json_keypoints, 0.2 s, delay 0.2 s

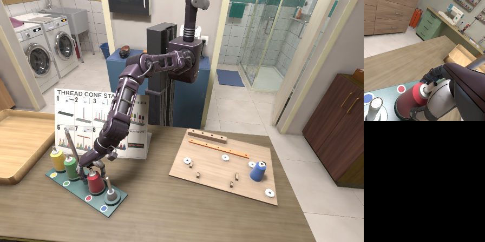R -17 -748 938, 9 -12 -99, -85 -52 -2, 45, tips 12 10 105, 20 67 106, 6 67 105, -9 36 47, -18 35 43. Base. Camera 372 -1036 1516, -23 76 -61, 94 34 7
{"arm": {"points": [-27.7, -734.1, 1057.0, 10.4, -731.2, 938.7, -44.8, -764.7, 937.7], "thumb": [12.3, 9.9, 104.6], "index": [20.5, 67.4, 105.8], "middle": [5.8, 66.7, 105.4], "ring": [-8.5, 35.6, 47.3], "little": [-18.2, 35.1, 42.8]}, "base": [0.0, 0.0, 0.000]}

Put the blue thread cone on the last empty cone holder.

{"arm": {"points": [-26.9, -734.1, 1062.3, 14.3, -729.2, 944.1, -47.1, -766.6, 943.0], "thumb": [12.3, 6.9, 104.6], "index": [20.5, 71.4, 105.8], "middle": [5.7, 71.9, 105.5], "ring": [-8.5, 33.8, 51.3], "little": [-18.2, 33.1, 46.8]}, "base": [0.2, 0.0, 0.000]}
